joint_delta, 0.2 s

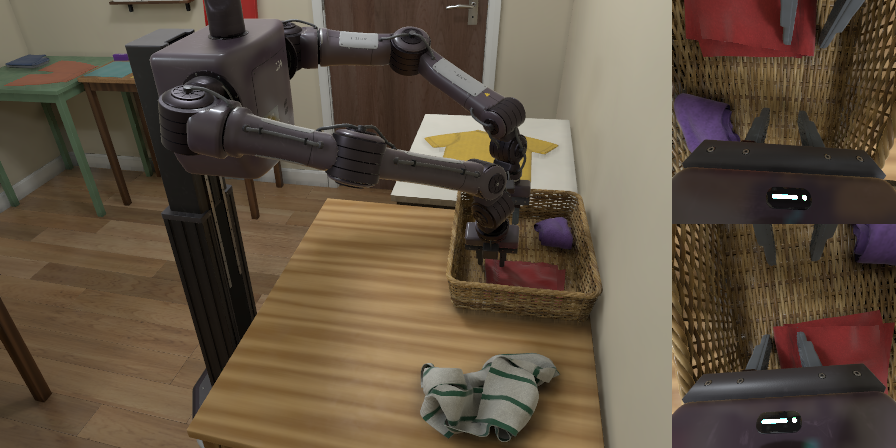R joints 79 -3 -114 40 -46 23 52, 604 67 29, 3 39 -92, 100 1 4, 37. L joints 86 20 -115 53 -60 16 38, 623 175 51, 4 -12 -99, -100 -1 -4, 40. Torso joints 730. Base. Camera 620 -1000 820, -29 79 -54, 95 30 -8

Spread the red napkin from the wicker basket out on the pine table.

R497495498490501505498491 B500500500
